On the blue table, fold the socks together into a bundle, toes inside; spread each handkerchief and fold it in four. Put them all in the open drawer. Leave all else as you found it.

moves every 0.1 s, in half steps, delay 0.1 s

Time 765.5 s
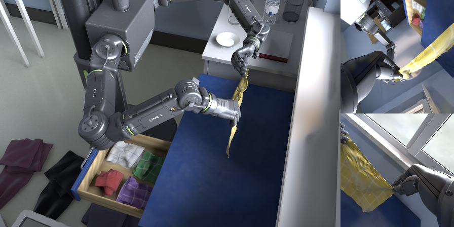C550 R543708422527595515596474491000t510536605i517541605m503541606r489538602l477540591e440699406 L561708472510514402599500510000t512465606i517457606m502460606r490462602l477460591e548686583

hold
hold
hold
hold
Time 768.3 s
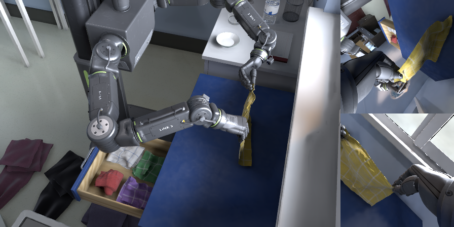C550 R550726419527596507596474491000t510536605i517541605m503541606r489538602l477540591e445704406 L568726470505524403593463496000t511465606i517457606m502460606r490462602l477460591e548687571

R444558522497500501500 L447558521511520490500e500504504
R444560522497500501500 L447558521511518490500e501502498
R445562520496500502500 L447560521511518490500
R447562521 L447560521511516490500
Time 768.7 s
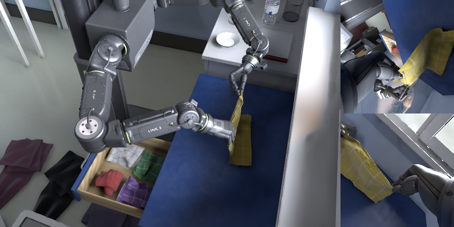C550 R541736422527596505596473491000t510536605i517541605m503541606r489538602l477540591e435704406 L559736473496529404589458484000t511465606i517457606m502460606r490462602l477460591e548688572

R446560523497500501500 L445558520511516490500
R446560523497500501500 L445558520511516490500
R443558524496500500500 L445556520511516490500
R441556523 L444556522512516488500
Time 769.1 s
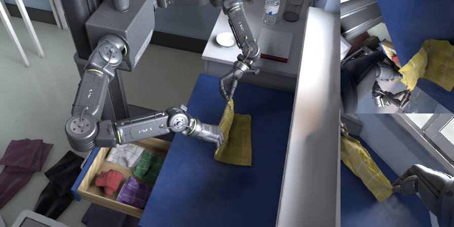C550 R533746425527596503596474491000t510536605i517541605m503541606r489538602l477540591e427702406 L550746476490535407585454473000t511465606i517457606m502460606r490462602l477460591e548688573

R440556524496500500500 L442556521510516487500
R440554524 L442554521511516486500
R439554523496502500500 L440552522511518486500
R439552523 L440550522512518484500
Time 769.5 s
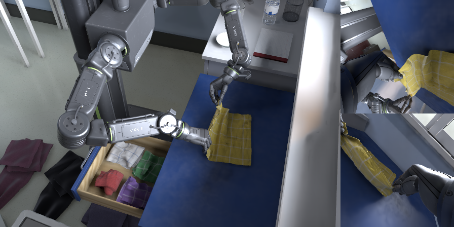C550 R523755429527596501596473491000t510536605i517541605m503541606r489538602l477540591e421700407 L541756479484542410579450463000t511465606i517458606m502460607r490462602l477460591e548689572

R436550524 L437546522513518482500e493476472
R435546526497500498500 L437542522517518480500e492474467
R435542526496500500500 L437534522518520478500e490472466
R439538523 L440530522519520477500e490478466
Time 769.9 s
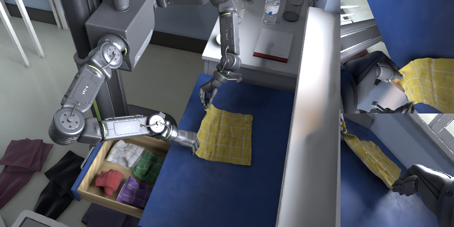C550 R513764432528596499596472491000t510536605i517541605m503541606r489538602l477540591e416696408 L531764483480550416569446451000t511465606i517458606m502460607r490462602l477460591e547686569

R450528521 L451520519517516480500e489478468
R463518515 L463514515515512483500e491482473
R478510510 L478506510
hold
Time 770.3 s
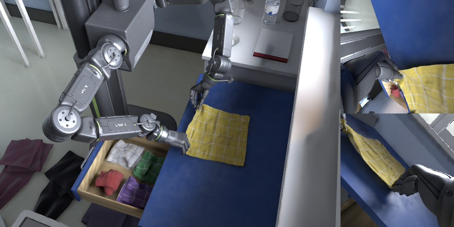C550 R505768435528596498596472491000t510536605i517541605m503541606r489538602l477540591e413694409 L523768486479560423558444441000t511465606i517458605m502460607r490462602l477460591e545682564

L496500502501502498500
hold
L499498502
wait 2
R502492501499502502500 L501492503500496504500
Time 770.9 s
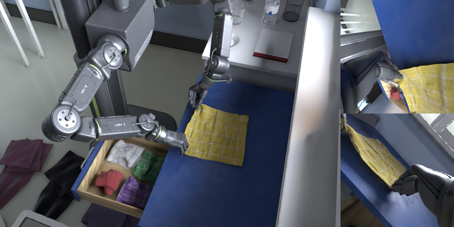C550 R504769435527596498596472491000t510536605i517541605m503541606r489538602l477540591e413694409 L522768486479561424557444439000t511465606i517458605m502460607r490462602l477460591e545681563

R506484501 L503484502498492511500
R512472500500502504500 L509472501498486518500e511522535
R517464499499502506500 L513464501499480525500e513530543
R523458498499502509500 L517460503500476531500
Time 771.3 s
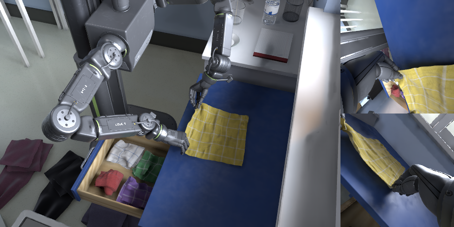C550 R505767435526596498596473490000t510536605i517541605m503541606r489538602l477540591e413693409 L523766486479560423561447442000t511465606i517458606m502460607r490462602l477460591e546682565

R524458499499502509500 L520460503500474531500
R527460498501500510500 L521462501502474532500
R527464498501500510500 L522466499502476532500
R528468496500502512500 L522470499503476533500
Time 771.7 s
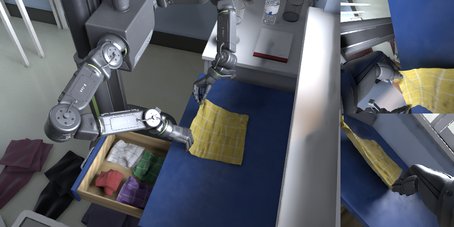C550 R509761434521598497597478489000t510536605i517541605m503541606r489538602l477540591e414693409 L526759486480557420577459451000t511465606i517458606m502460607r490462602l477460591e548686572

R530470497500502512500 L524474499506476532500
R531472496500502512500 L524476499509476531500
R531472496500502512500 L525478497509476531500
R532474494502502513500 L528478496509476531500
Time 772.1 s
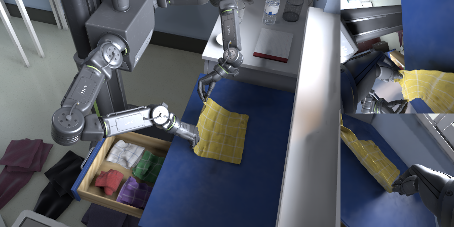C550 R514756434515599498598485488000t510536605i517541605m503541606r489538602l477540591e418697408 L530755485481556420589476462000t511465606i517457606m502460607r490462602l477460591e548689575

R534476495502500513500 L530480497509476531500
R536478494502500513500 L530482497509476531500
R535478496502500513500 L531484496509476531500
R535482496502502513500 L531486496510476530500
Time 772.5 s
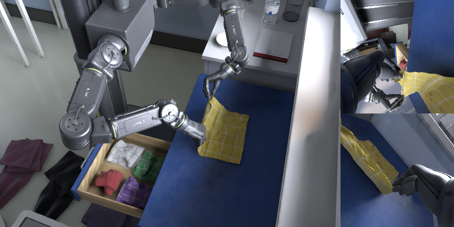C550 R519752432508600499599492488000t510537605i517541605m503541606r489538602l477540591e424701407 L535752484482558420596494474000t512465606i517457606m502460606r490462602l477460591e548692576

R536484494502502513500 L531488496512476531500
R537488493500502512500 L532490494512476531500
R537492493500500512500e554520500 L532492494512474531500
R537496493500500512500 L532496494510474530500
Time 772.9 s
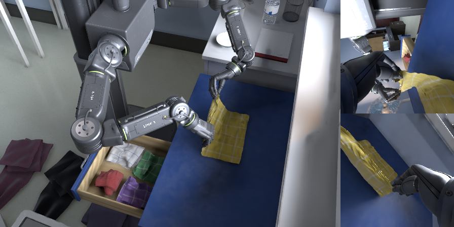C550 R525750431500600500599500487000t510537605i517541605m503541607r489538602l477540591e432706406 L540750483482560422598513487000t512465606i517457606m503460606r490462602l477460591e548695576

R536500494500500512500 L532500494513474529500
R537502493500500512500 L535502493513474529500
R537504493500500512500 L535506493515474528500
R537506493501500510500 L536506494517474527500
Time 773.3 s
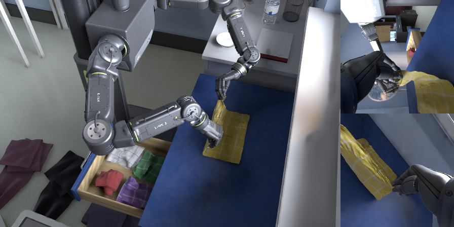C550 R531750430493600500599507487000t510537605i517542605m503541607r489538602l477540591e440709407 L546750482483562424595530503000t512465606i517457606m503461606r490462602l477460591e548698576

R539510494501500510500 L536508494518474525500
R537510493501500510500 L535510493518476525500
R537512493501500510500e552508511 L535510493518476525500
R536514494501500510500e550498510 L533512492518474525500
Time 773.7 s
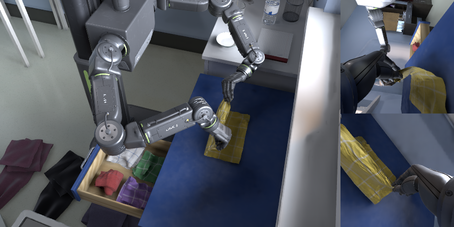C550 R538751428487599501598513487000t510537605i517542605m503541607r489538602l477540591e449712408 L552752481484567428588542520000t512465606i517457606m503461606r490462602l477460591e548700574

R536514494500500512500e550490510 L533512492518474525500
R535514493500500512500e552486511 L533514492519474523500
R533516492500500512500e554484512 L532514494520474524500
R532518494502500513500e553486514 L530516493519472523500
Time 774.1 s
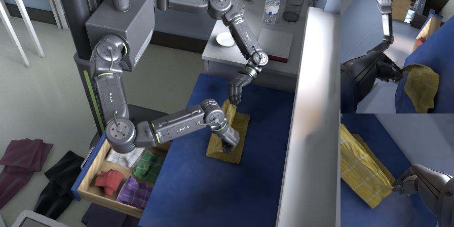C550 R544754427480598502597520487000t510537605i517542605m503542607r489538602l477540591e457711410 L558754479484572433577551537000t512465606i517457606m503461606r490462602l477460591e548702571

R532520494501502514500e556482516 L529518495520472521500
R532522494501500514500e555482517 L528522493520472521500
R530524493501500514500e556488520 L528524493521472520500
R529526495502500515500e554492524 L526526495519470519500
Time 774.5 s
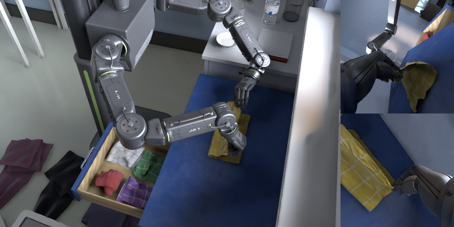C550 R549757425472596503595528487000t510537605i517542605m503542607r489538602l477540591e465708412 L563757478484578439563555554000t512465606i517457606m503461606r490462602l477460591e547704569

R526528495502500515500e553492525 L526526495519470519500
R526528495501500514500e553496528 L525526494520470517500
R526530495501500514500e554494531 L525528494520470517500
R525532494501500514500e555496534 L523528493519470514500
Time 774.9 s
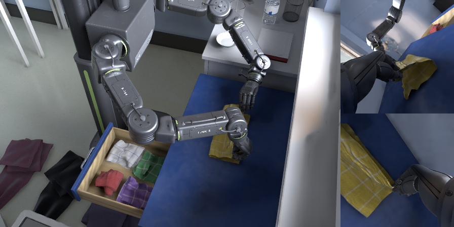C550 R554762424464593505592537488000t510537605i517542605m503542607r489538602l477540591e473707416 L568762477485582446547555569000t512465606i517457606m503461606r490462602l477460591e547705567

R523532493501500514500e557500537 L522530495519468514500e497516493
R519528495500500512500 L518528497517472510500e497516498
R514522497499500509500 L513522498512478507500e498518499
R507514500 L507512500507486504500
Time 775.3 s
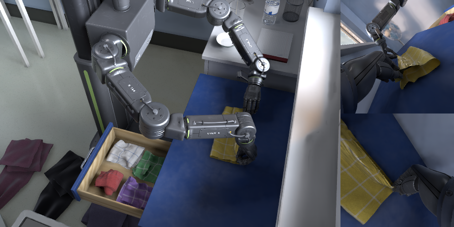C550 R558768423456590505589544488000t510537605i517542605m503542607r489538602l477540591e482707421 L571767475486587453529549582000t512465606i517457606m503462606r490462602l477460591e546707566

hold
hold
R499500502500500500500
hold
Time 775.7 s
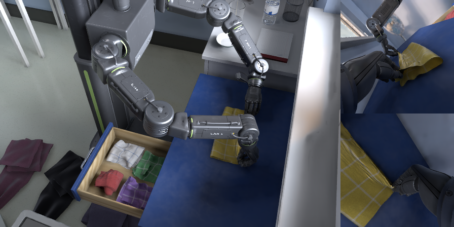C550 R559770423454589505588546488000t510537605i517542605m503542607r489538602l477540591e484708423 L573769475487588454523547585000t512464606i517457606m503462606r490462602l477460591e546708566

hold
hold
R497500501499500490500r500501500 L500502504511500497500m501506496
R499502502497500482500t504513494i500493497m500498497r500506501l499505501 L500506507520500494500t502484494i500508497m501500498r499495501l498495501
R500502500497500475500t503495499i501509501m500511500r499514501l498512501 L499506509529500492500t501503499i501492501m500488500r499484502l498487501e500472481
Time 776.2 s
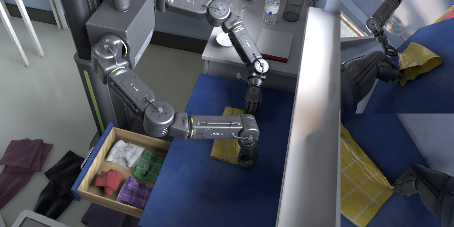C550 R559770423455589505588545488000t510537605i517542605m503542607r489538602l477540591e484708423 L573769475488589455524546585000t512465606i517457606m502462606r490462602l477460591e546707566

R500502500497500470500t502483500i500516501m500515500r499522501l500521500 L498504508530500493500t500515499i501486500m501479501r499482501l500481500e498476485
R500502500498500468500t502481500i500520501m501514499r500515499l501517500 L499502506530500493500t500518498i501483499m501484499r500484500l501484500e495476481
R501502503497500467500t501484500i500517499m501511499r501508499 L499502506531500491500t500516499i500485499m501487499r501490499
R501502503497500467500t500493500i500507498r501504499l501505499 L499500506531500491500t500508500i500493499m501495499l501495500e495474471
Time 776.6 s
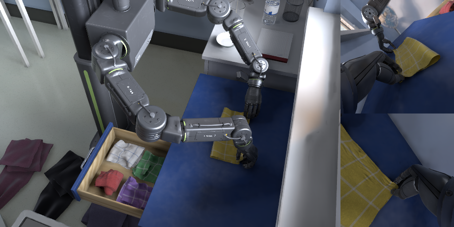C550 R560771422469595504594531488016t512525605i518553607m503555606r488557603l476558592e477709418 L573771477491595470525531592016t513474605i518447606m503444606r488445603l476443592e546703563

R501502503496500469500m500503500 L499500506531500491500m500498500
R499500502496500469500t500501500 L499498506530500490500e494480468
R499500502497500470500t500501500 L500498504530500490500t500499500
R501500503498500468500e479508489 L501496503530500490500e489486465
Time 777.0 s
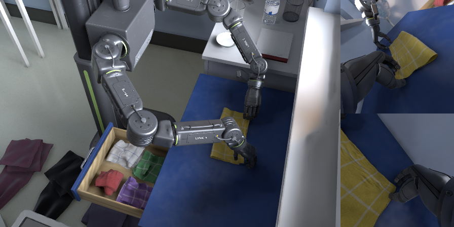C550 R561771422487599501598514487030t512518605i518560605m504560605r489560602l477562591e470710415 L573772478496599488526513596030t513482605i518439605m503439606r489439602l477438592e545698559

R501500503497500470500 L501496503529500492500
R503500502498500477500e481504493 L502496508522498495500e494500480
R507498500 L503498514
R511498497 L507498519
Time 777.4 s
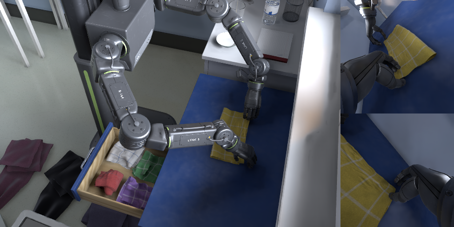C550 R561772422503600500599497487029t513518605i518560605m503560605r489560602l477563591e465711413 L574771479501600503526496596029t513482605i518439605m503439606r489439602l477438592e543695554

R514498497 L508498521
R513498498e515502507 L508498521e506512518
R511496497e515506507 L506498520e505516519
R510494499 L506494520
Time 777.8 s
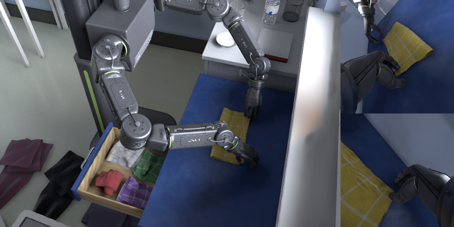C550 R564772421505600499599495487029t513518605i518560605m503560605r489560602l477563591e466711413 L575771482501600506526494596029t513482605i518439605m503439606r489439602l477438592e544695556

R507488500 L505488519
R506478499e510500504 L502478515e506498518
R503466499e507488500 L503466511
R499452502 L499452509
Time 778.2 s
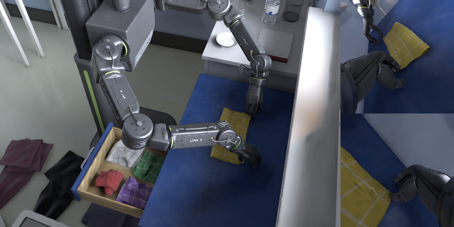C550 R565770421505600499599495487029t513518605i518560605m503560605r489560602l477563591e467711413 L576770484501600506526494596029t513482605i518439605m503439606r489439602l477438592e545695560

R496444502 L499444506
R495456504 L497456505
R498474503 L498474503
R498490503
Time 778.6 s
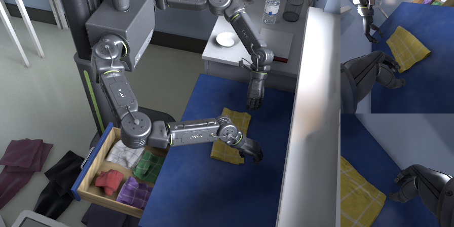C550 R565763421505600499599495487029t513518605i518560605m503560605r489560602l477563591e466708412 L576762485501600506526494596029t513482605i518439605m503439606r489439602l477438592e546691563

hold
hold
hold
hold
R501494514500492500500t500501500i500499501m500499500r500499500l500499500 L499494509497502501500
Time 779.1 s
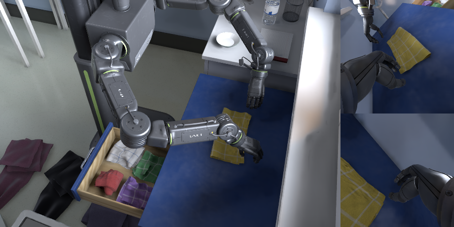C550 R565762421505600499599495487029t513518605i518560605m503560605r489560602l477563591e466708412 L576761485501600506526494596029t513482605i518439605m503439606r489439602l477438592e546690563

R502490527500484500500t500506499i500499500m500498499 L502490515496502500500
R503486544500474500500t500501500i500499500m500499500 L505484526493500500500
R504484559499466502500 L506480532490500501500
R504484566499460502500 L505478534489500503500
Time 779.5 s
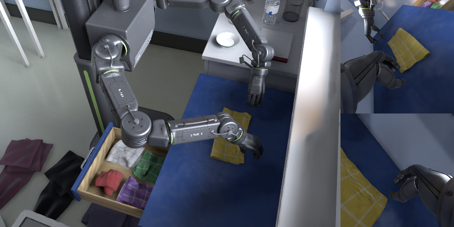C550 R566761425505600500600495496025t513521604i518559605m504559605r489560602l476562591e467708413 L577760487501600503526497596029t513482605i518439605m503439606r489439602l477438592e547690565

R502484569499458502500 L505476534489500503500
R501488567500458500500 L505478534489500503500
R500490568502458501500 L503478533491502504500
R500492568502458501500 L503480530491502504500
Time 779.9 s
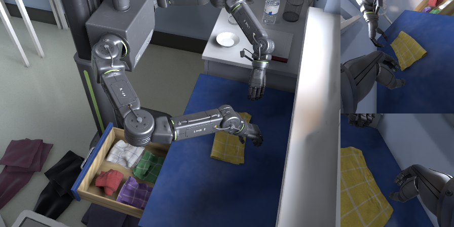C550 R566758436504600500598496520026t512520604i518559605m504559605r489560602l476562591e469707414 L578756492500600497526503596029t513482605i518439605m503439606r489439602l477438592e548688573

R499494567501458503500 L502482527492502502500
R498496564499458502500 L501484524492500502500
R498498564499458502500e532500517 L501482522492500502500
R498500564499458502500 L499482521492500502500
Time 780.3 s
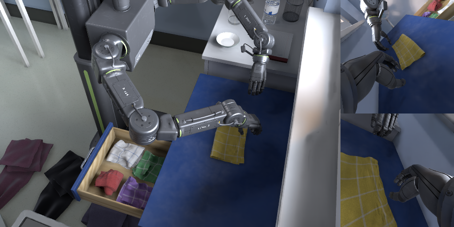C550 R566758447503600501590497542026t512520604i518559605m504559605r489560602l476562591e473708416 L579754496498600492527508596029t513482605i518439605m503439606r489439602l477438592e548688579

R496502563499458502500 L497482520493500503500
R494504562499458502500 L496484518493500503500
R492508563499458502500 L494484517493500503500
R492510563499458502500 L494486517492500502500
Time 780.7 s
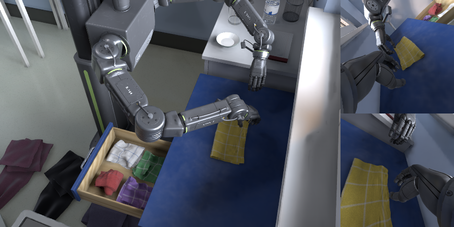C550 R566758457501600501578498563026t512520604i518559605m504559605r489560602l476562591e477709418 L578751499497599488527512596029t513482605i518439605m503439606r489439602l477438592e548688584

R493514561499458502500 L494486517
R493516561499458502500 L493486515494500501500
R490522562499458502500 L494488513
R487530563499458502500 L493488512497500501500
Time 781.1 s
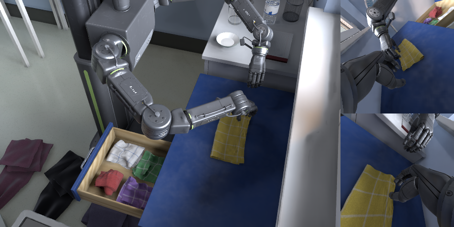C550 R565761467500600500561500580026t512520604i518559605m504559605r489560602l476562591e482711422 L578749502496599484527516595029t513482605i518439605m503439606r489439602l477438592e548688588

R487538560499460502500 L494490510497500501500
R488540549500468500500 L495492509
R491538534500478500500
R493528519
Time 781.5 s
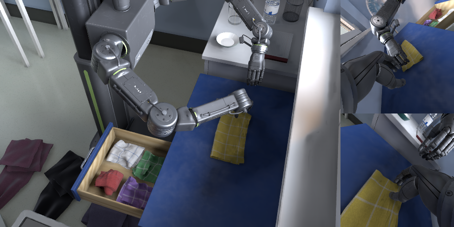C550 R563767476500600500542500591026t512520604i518559605m504559605r489560602l476562591e487715427 L577747503496598483526518595029t513482605i518439605m503439606r489439602l477438592e548687591

hold
hold
hold
hold
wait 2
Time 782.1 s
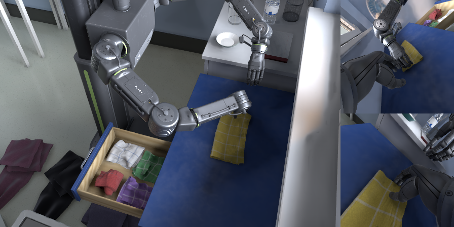C550 R563770478499600500539500592026t512520604i518559605m504559605r489560602l476562591e488717429 L577747503496598483526518595029t513482605i518439605m503439606r489439602l477438592e548687591

R498498499
hold
hold
R498506496
R496512495501500498500
R496512495
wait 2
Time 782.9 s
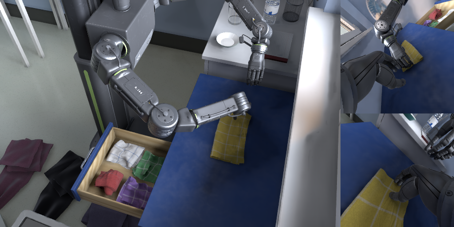C550 R563772477500600500539500592026t512520604i518559605m504559605r489560602l476562591e487718429 L577747503496598483526518595029t513482605i518439605m503439606r489439602l477438592e548687591

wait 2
R499502502
R499504502
R497506501
R497506501
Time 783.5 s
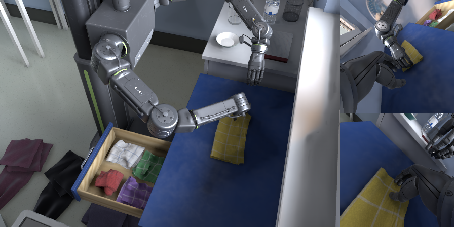C550 R563772477500600500539500592026t512520604i518559605m504559605r489560602l476562591e487718429 L577747503496598483526518595029t513482605i518439605m503439606r489439602l477438592e548687591

R498506499
R498506499
R497508501 L498500499
L498500499
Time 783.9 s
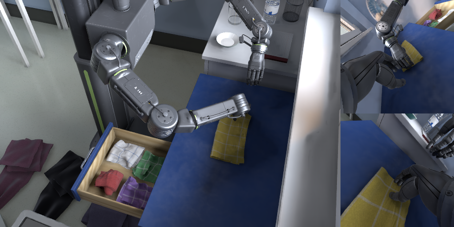C550 R563773477500600500539500592026t512520604i518559605m504559605r489560602l476562591e487719429 L577747503496598483526518595029t513482605i518439605m503439606r489439602l477438592e548687591

Rt500499500
R498506499m500501500
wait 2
Rt500504500i500496500m500496500r500495500l500494500
R497506498
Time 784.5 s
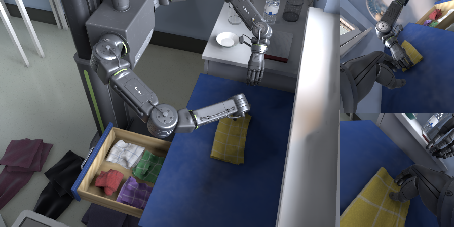C550 R563773477500600500539500592026t513520604i518559605m504559605r489559602l476562591e487719429 L577747503496598483526518595029t513482605i518439605m503439606r489439602l477438592e548687591

R496504495t500504500r500495500
R494504494t500504500i500496500m500496500r500495500l501495500
R494504494t500504500m500496500r500495500l501495500
R494504494t500504500i500496500r500495500
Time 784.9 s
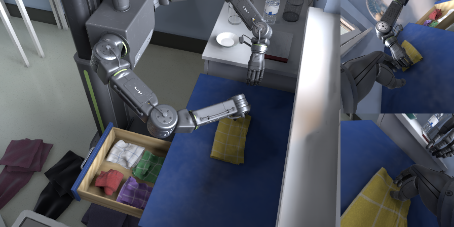C550 R562773476500600500539500592018t512524604i518555605m504554605r489553602l477555591e487719429 L577747503496598483526518595029t513482605i518439605m503439606r489439602l477438592e548687591

R494504494t500504500i500496500m500496500r500494500l500496500
R494506494t500504500i500496500m500496500r500494500l500496500
R494504494t500504500i500496500m500496500r500494500l500496500
R495504492t500504500i500496500m500496500r500494500l500496500
